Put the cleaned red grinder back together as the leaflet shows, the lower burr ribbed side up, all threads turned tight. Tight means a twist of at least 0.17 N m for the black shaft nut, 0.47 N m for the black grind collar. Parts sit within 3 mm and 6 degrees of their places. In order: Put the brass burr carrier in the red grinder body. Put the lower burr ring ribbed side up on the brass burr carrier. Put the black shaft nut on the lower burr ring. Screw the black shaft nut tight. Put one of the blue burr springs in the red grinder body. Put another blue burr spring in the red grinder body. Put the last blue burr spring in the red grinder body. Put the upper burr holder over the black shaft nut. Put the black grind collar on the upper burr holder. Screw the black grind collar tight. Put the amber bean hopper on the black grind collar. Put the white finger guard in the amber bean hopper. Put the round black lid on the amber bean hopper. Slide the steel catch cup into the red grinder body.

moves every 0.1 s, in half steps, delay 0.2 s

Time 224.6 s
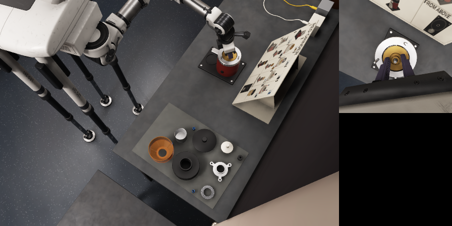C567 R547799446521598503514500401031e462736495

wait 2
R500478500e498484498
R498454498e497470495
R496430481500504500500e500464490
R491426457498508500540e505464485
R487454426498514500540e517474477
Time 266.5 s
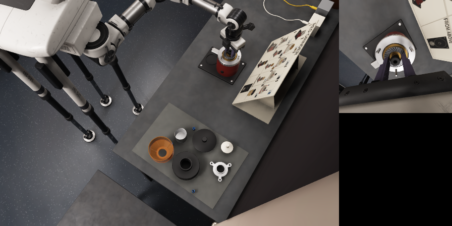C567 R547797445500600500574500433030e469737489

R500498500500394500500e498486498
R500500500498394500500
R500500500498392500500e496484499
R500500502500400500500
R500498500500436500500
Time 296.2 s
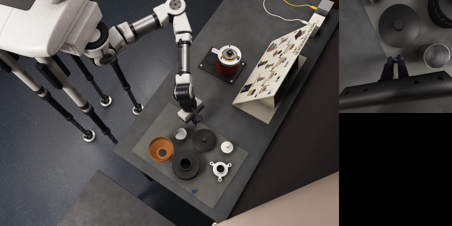C567 R508819373520596481436498423012e485746471

R531466566503464507500e472476537
R531466566503464507500e473474533
R532466564505462505500
R532466564505462505500
R532468564504462503500
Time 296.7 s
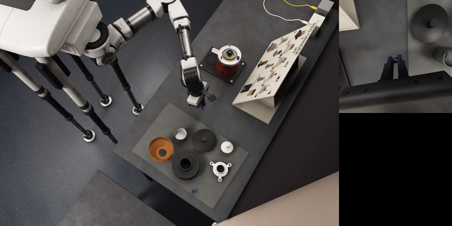C567 R516810390519598490466497406012e478740480

R531468566504462503500e475476523
R532466564504462503500e475470521
R532466564504462501500
R532466564504462501500
R531466566504464501500
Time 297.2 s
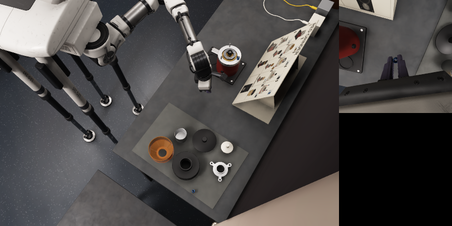C567 R523802405519598498496499400012e471734486

R531466566502464498500e476476515
R531468566502462498500e480474510
R532466564505462497500e482472507
R532466564505462497500
R532466564505462497500
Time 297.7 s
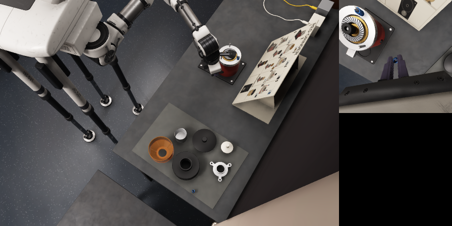C567 R532792424518598508533502405012e466728489

R531466566503462496500
R532466564503462495500e487478501
R532466564503462495500e488474499
R531466566506464493500e493492503
R531472566506464493500e498516508
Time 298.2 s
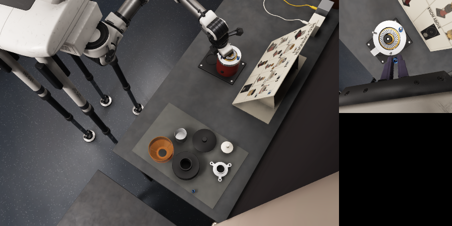C567 R539784439518597516560502420012e462723490

R530486563504464493500
R527514557504468493500
R523538546504472493500
R515550528503484496500
R506544511500494498500
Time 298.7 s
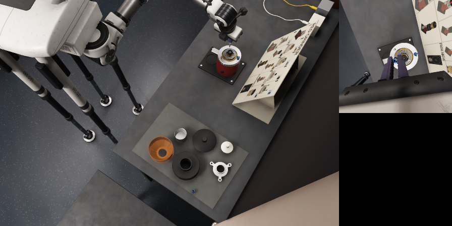C567 R546783456517595525583500444012e463727492

R500526502
hold
R500502500
hold
hold
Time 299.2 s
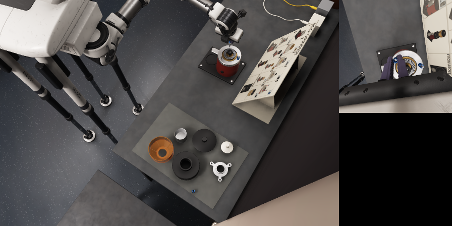C567 R547789457517595526585500447012e463730492

hold
R500512498e502498498
R502526498
R502534498
R500534500
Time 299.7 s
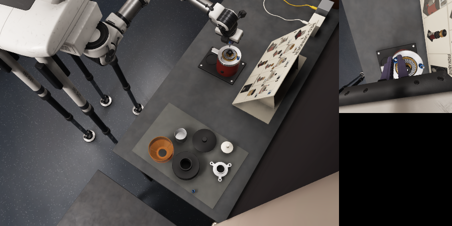C567 R548793457517595526585500447012e464731492

R500528500
R500522500
R500512500
hold
hold
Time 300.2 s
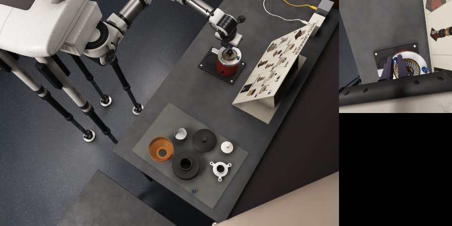C567 R548798457517595526585500447012e464734493

R500500500500500500510
R500500500500500500508
hold
hold
hold
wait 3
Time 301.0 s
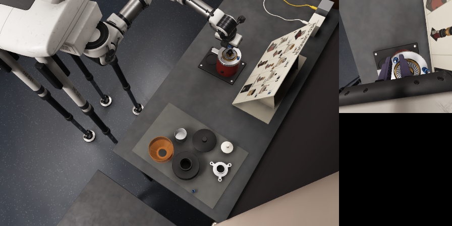C567 R548798457517595526585500447020e464734493

R500478500
R499452496e497470493
R494428480500506502500
R487426456499514504509
R479452426497526505500
R471488402496534507500e518492481
R468512389496536507500e525502477
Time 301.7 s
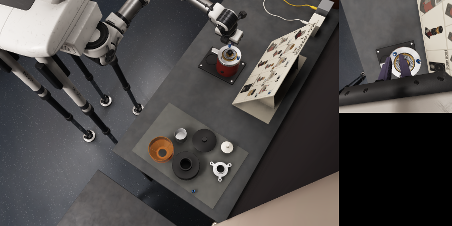C567 R546784451517595524581501441020e464727490

R468520387494536507500e530508474
R467524387494538507500e532514472
R466522389495538505500e535514469
R466522389495538503500e536514465
R468522389495538503500e540516457
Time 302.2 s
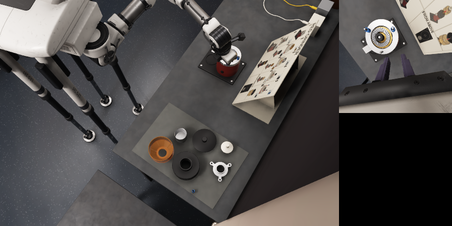C567 R538788423518597515557502418029e472729483

R468522389495540503500e540518453
R468522389495538503500e542518447
R468522389496538501500e540518445
R466522389496538501500e539518443
R466522389496538499500e538518436
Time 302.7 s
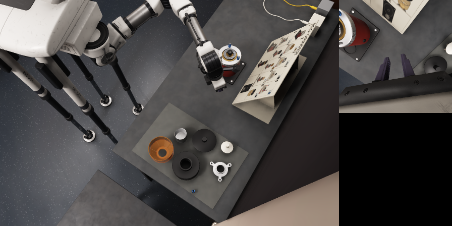C567 R530793394519598505526500403029e483733471

R468520389494538499500e534516434
R468520389495540497500e533520431
R468520389495538497500e530516427
R468522387496538497500e528518424
R468522389497538495500e523516419
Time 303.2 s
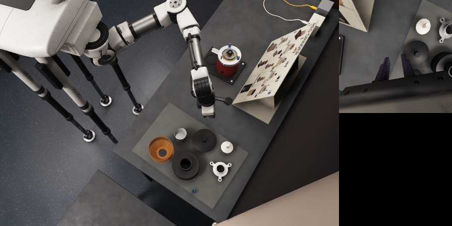C567 R521799361520598493487496401029e492738453

R468520389495538495500e519516418
R466520389495538493500
R466520389495538493500
R468522389495538493500e507522416
R470520389496538491500e502512415
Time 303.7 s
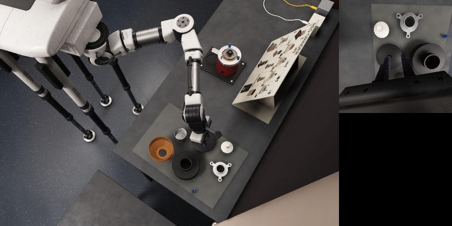C567 R514804335521597485457495410029e497743431

R466520389496538491500e497512409
R466520389496536489500e492516410
R468522391496536489500e488518412
R472532400496534489500e485522423
R476546417496528491500
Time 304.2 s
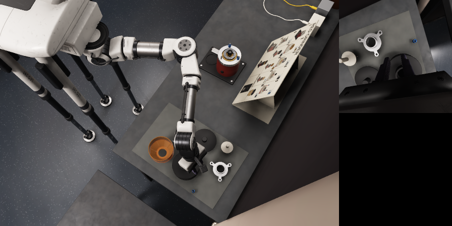C567 R505811303521594474427498432029e496747408

R486550448497516493500
R494544478498506498500
R501526496
R500510500498500500500
hold
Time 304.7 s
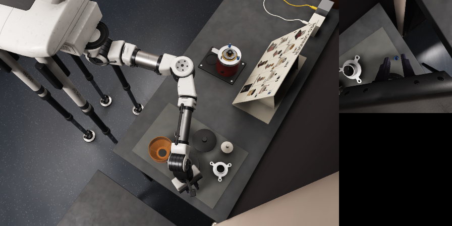C567 R502821291522593470418500442029e493754397

hold
hold
hold
R504514501
R504530501
R504538501e498516498
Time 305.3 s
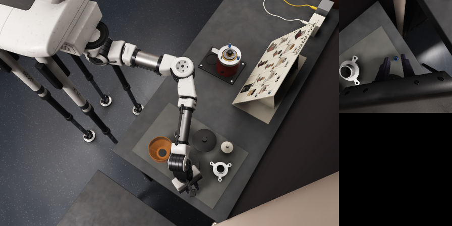C567 R502822291522593469418500442029e493754398

R500532498e498508498
R500518500e499504496
Re500502500
hold
R500502500500500500471
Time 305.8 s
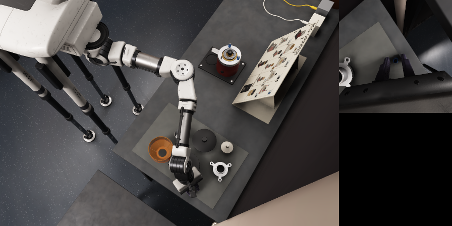C567 R502828291522593469418500442029e493757397

hold
R500500500
hold
hold
hold
hold
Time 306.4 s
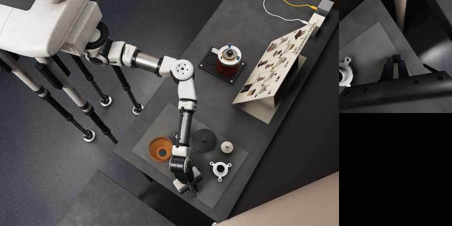C567 R502829291522593469418500442012e493757397

hold
R500476500
R502452502
R505424517500496500500
R509414537502492502500
R517426567502486502500e514450560
R523452593504482503500e515458583
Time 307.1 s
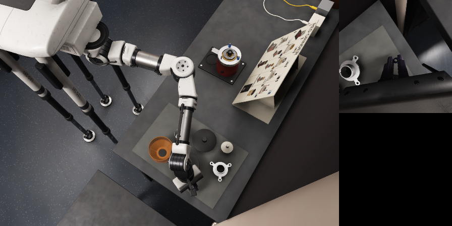C567 R503817294523593470420500441012e495751402

R528472610504478503500e513470593
R529480614503476505500e509478596
R529482616503476505500e503480603
R529482616504476503500e497482602
R529482614502476502500e491484600
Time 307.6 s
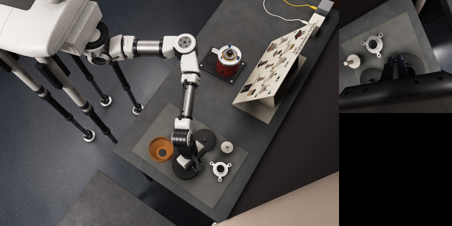C567 R509806322525594476433499426012e497743425

R529484614502476502500e485484599
R529484614502476502500e479484598
R529482614504476501500e474482593
R529482614504476501500e469480590
R527482614502476500500e463482590
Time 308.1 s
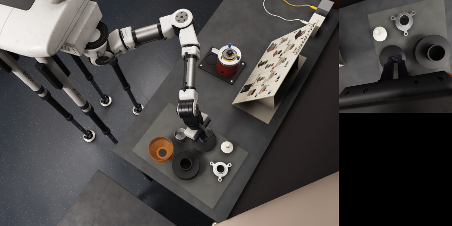C567 R516802349528594482448499414012e493738451

R529482614500476500500e459490587
R529482614500476500500e454488584
R529482614502476500500
R528482612502476498500
R530480612500476498500e444490572
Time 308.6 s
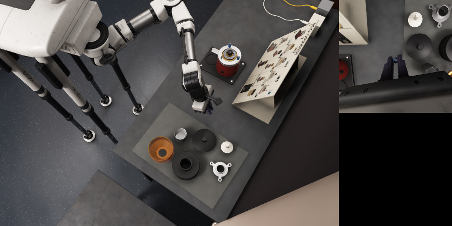C567 R523797379531594489468500405012e481735474

R529482614500476498500e441490567
R529482614500476498500e440492563
R527482614500476498500e439492557
R529480614501476496500e440494551
R530480612501476496500e443498545
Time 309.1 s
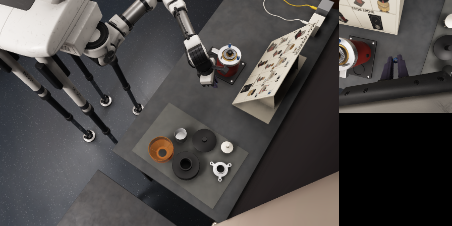C567 R530792408534594496489500401012e466733491

R528482608499478496500e445496539
R524486599498480498500
R519498575500484498500
R513508548500490498500
R506510522
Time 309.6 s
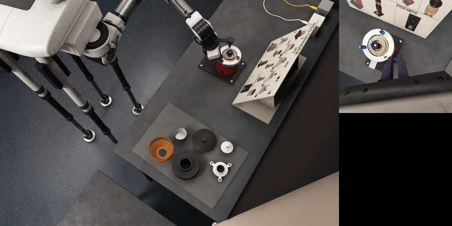C567 R536788436537593503509500400012e453733500

R502504509
hold
R500500500500498500500
hold
R500500498
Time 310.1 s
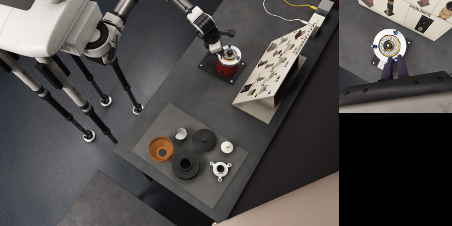C567 R537789441537593504512500401012e452734501

R500502498
R502514498
R502526498
R502534500
R500536500e502514502
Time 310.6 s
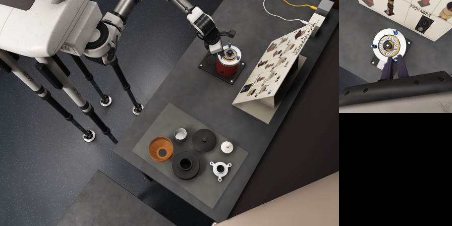C567 R538792440537593504512500401012e452736501

R500532500e502508500
R500524500
R500512500
hold
hold
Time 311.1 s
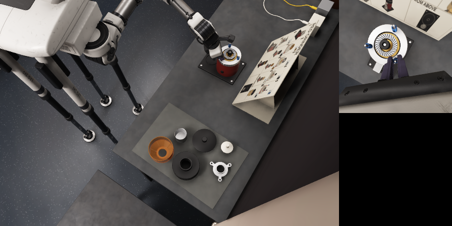C567 R538798440537593504512500401012e453738502

R500502500500500500510
R500502500500500500508
hold
hold
hold
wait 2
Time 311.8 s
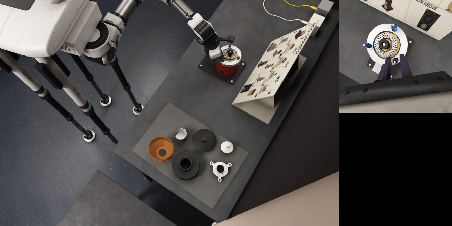C567 R538799440538593504512500401020e453738502

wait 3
R500476500
R499454494500502500500
R497450465502508502500
R496462430502516502538e537478471
R496484401502522502500e551482460
R495504389499524504500e561494452
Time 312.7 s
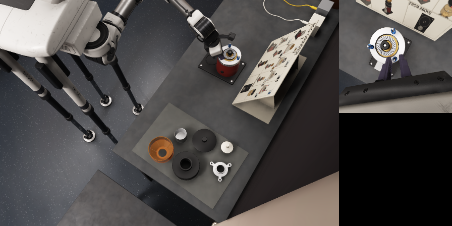C567 R537790436537593503508500400020e456734499

R492514382499524504500e566504446
R492516382500526502500e565508442
R492516382500526502500e565508436
R494516382500526502500e561508433
R492516382500526502500e560510427
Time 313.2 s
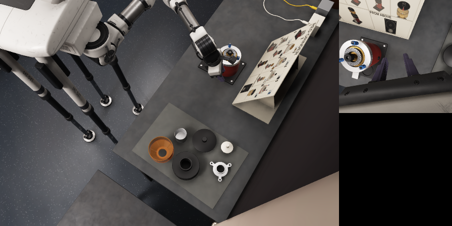C567 R536792403534594495484501401058e473734485

R492516382500526500500e554510428
R492516382498526500500e551514423
R494516382498526500500e547516420
R494514382498526500500e544518415
R492514382498526498500e538516414
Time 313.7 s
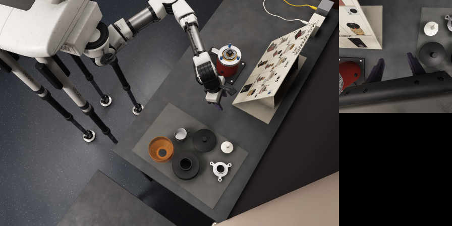C567 R535796375531594488464500407058e487737465

R492516384498524498500e533516411
R492516384498524498500e527512410
R494514382498526498500e524518407
R494514382496526497500e518518406
R494522384496526497500e513524409
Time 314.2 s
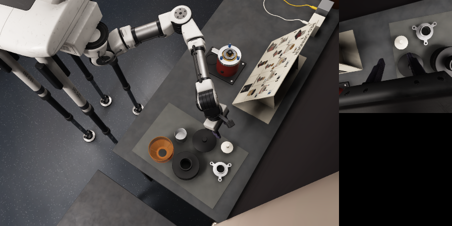C567 R533801342528594480442500419058e496741441

R494532391497524495500e507526407
R495552409497520495500e503534425
R496572434498514498500
R499568465
R501556488498502500500
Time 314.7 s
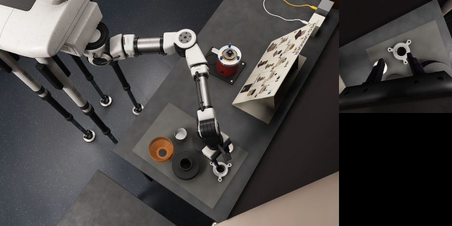C567 R532811316526593473427500431058e497749419

R502530498
hold
hold
hold
hold
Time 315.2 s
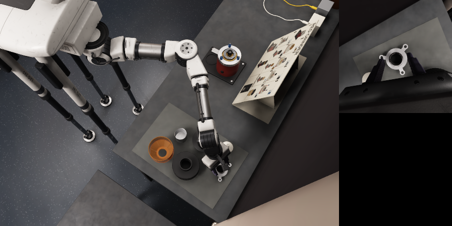C567 R532819315526592472427500432058e497754418

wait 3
R502512502
R501526504e500506498
R502534502
R500528500
R500518500
hold
